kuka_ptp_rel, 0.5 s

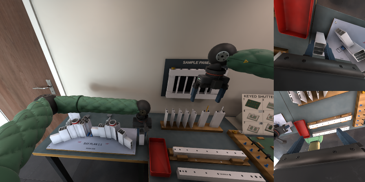R joints 111 64 -91 125 -73 99 -118, 596 -302 373, 0 0 -100, 0 -100 0, 110. L joints 83 33 -93 121 81 -87 -89, 600 5 94, 0 0 -100, -4 100 0, 32. Torso joints 609. Base. Camera 154 4 637, 89 6 -46, 7 -100 0

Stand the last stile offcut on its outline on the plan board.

R: PTP_REL {A1 -0.39, A2 0.10, A3 -0.24, A4 0.26, A5 -0.47, A6 -0.40, A7 0.04}
L: PTP_REL {A1 5.52, A2 4.74, A3 5.41, A4 2.30, A5 8.73, A6 -4.56, A7 17.72}
L: GRIP(23.9)
SET_torso({t1 6.0})
